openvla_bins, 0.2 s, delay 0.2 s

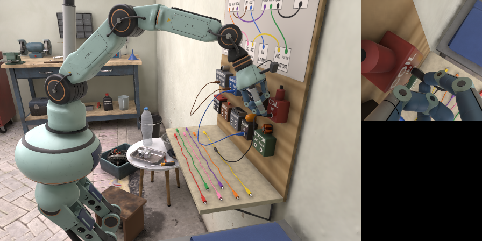R 263 -30 806, 45 89 10, -88 46 -12, 18, tips 0 28 100, 7 8 145, -7 9 144. Base. Camera 547, 1 -93 -37

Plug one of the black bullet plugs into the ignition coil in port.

124 129 127 128 128 128 6 128 127 128 128 128 128 128 128 128 128 128 128
